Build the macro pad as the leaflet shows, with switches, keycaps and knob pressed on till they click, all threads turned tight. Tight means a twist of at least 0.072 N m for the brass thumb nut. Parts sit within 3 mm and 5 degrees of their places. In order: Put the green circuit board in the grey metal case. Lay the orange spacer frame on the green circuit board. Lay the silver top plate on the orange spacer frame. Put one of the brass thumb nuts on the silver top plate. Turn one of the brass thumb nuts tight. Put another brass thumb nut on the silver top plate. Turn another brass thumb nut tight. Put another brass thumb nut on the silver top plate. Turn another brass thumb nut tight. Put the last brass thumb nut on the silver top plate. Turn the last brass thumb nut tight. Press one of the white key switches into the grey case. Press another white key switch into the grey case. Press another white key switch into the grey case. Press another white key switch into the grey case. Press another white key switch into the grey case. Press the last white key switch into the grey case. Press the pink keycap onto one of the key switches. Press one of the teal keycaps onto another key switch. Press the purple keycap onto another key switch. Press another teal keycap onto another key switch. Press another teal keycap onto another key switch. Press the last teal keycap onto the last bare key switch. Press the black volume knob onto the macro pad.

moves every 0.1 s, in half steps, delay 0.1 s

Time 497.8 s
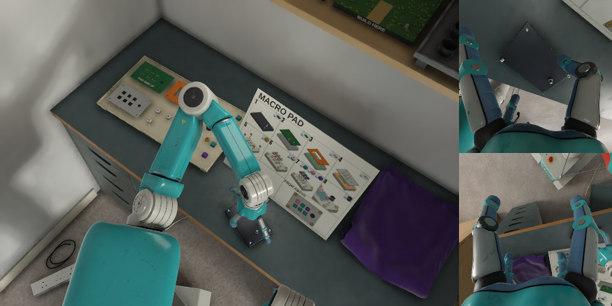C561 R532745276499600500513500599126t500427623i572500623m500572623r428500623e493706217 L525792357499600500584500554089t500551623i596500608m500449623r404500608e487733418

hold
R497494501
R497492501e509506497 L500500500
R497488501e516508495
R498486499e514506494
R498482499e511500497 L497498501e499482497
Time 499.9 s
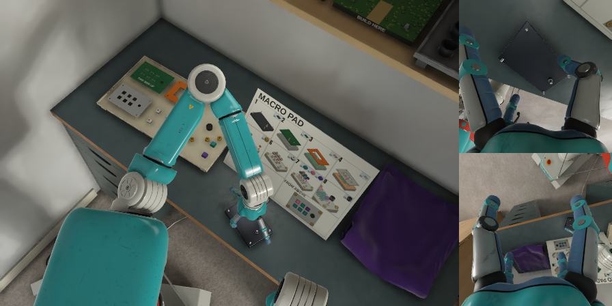C561 R532718276499600500514500599126t500427623i572500623m500572623r428500623e498692219 L525793357499600500584500554089t500551623i596500608m500449623r404500608e493706412

R500452500e500466506 Le519466487
R498454499e499466504 Le519464485
R498456499e499466504 Le519468485
R498458499e501468504 Le519472487
R497456501e501466504 Le519472485
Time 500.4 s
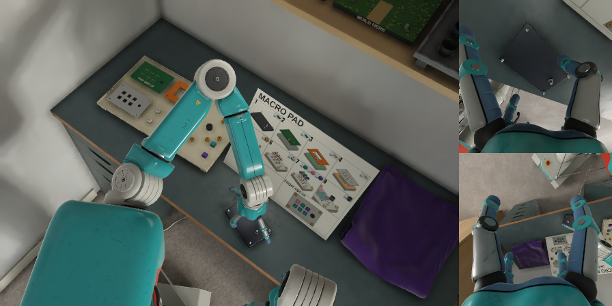C561 R532706276499600500514500599126t500427623i572500623m500572623r428500623e497683220 L525793357499600500584501555089t500551623i596500608m500449623r404500608e498697409

R497456501e501466504 Le519472485
R500458500e501466504 Le519474485
R500456500e501466504 Le519476485
R498456499e501466504 L498496499e519476485
R497458501e499466502 Le519478487
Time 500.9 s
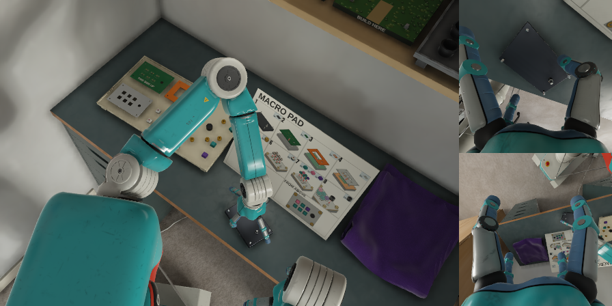C561 R532695276499600500513500599126t500427623i572500623m500572623r428500623e497674222 L525793357499600500584501554089t500551623i596500608m500449623r404500608e503690405

R498460499e499464502 Le519480487
R498460499e498462499 Le517482486
R497462501e498462499 Le516484488
R497464501e500462500 L499496502e516484488
R497466501e501466498 Le514484488
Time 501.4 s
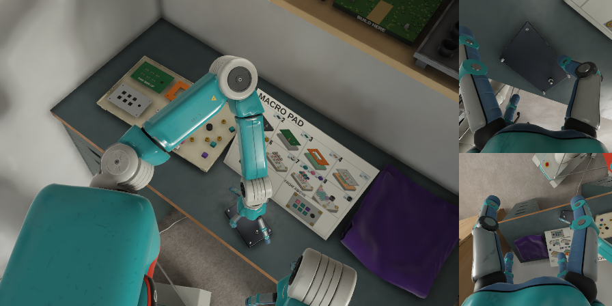C561 R532685276499600500514500599126t500427623i572500623m500572623r428500623e497664222 L525793357499600500584501555089t500551623i596500608m500449623r404500608e508684401

R498468499e500470500 Le512488489
R500472500e497474501 Le509492492
R500474500e497478501 Le506494494
R497476501e500480500 Le506494495
R496480501e500484500
